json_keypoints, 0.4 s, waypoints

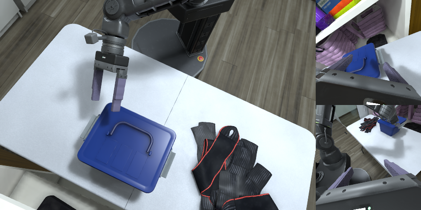R 396 28 316, -21 67 -71, 96 27 -2, 110. L 580 544 204, 45 71 -55, 37 -71 -60, 110. Camera 579 798 797, -23 -29 -93, -92 39 10
{"right": {"points": [420.6, -53.0, 401.4, 333.2, 10.3, 317.8, 458.2, 45.7, 314.9]}, "left": {"points": [526.3, 459.2, 269.8, 604.6, 498.1, 165.0, 556.0, 589.7, 243.2]}}

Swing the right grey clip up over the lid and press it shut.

{"right": {"points": [420.2, -53.3, 401.5, 332.8, 10.0, 317.9, 457.8, 45.4, 315.1]}, "left": {"points": [531.8, 459.0, 251.3, 605.1, 500.0, 143.8, 561.2, 589.9, 226.5]}}
